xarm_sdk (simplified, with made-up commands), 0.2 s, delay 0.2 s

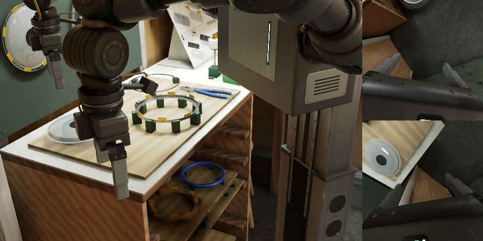R 577 -212 1218, 0 0 -100, 0 100 0, 110. L 562 264 1196, 0 0 -100, 0 100 0, 110. Base. Camera 683 867 1576, -35 -83 -43, -92 40 -4
right.set_servo_cartesian([577.5, -212.0, 1217.7, -179.9, 0.0, -180.0])
right.set_gripper_position(850)
left.set_servo_cartesian([562.3, 263.7, 1196.1, -179.9, 0.1, -179.9])
left.set_gripper_position(850)
base.move(0.0, 0.0, 0.0)

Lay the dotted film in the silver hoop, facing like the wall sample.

right.set_servo_cartesian([577.7, -215.0, 1216.6, -180.0, -0.1, -180.0])
left.set_servo_cartesian([563.9, 260.5, 1195.8, -180.0, 0.0, -179.9])
base.move(0.8, 0.0, -11.1)
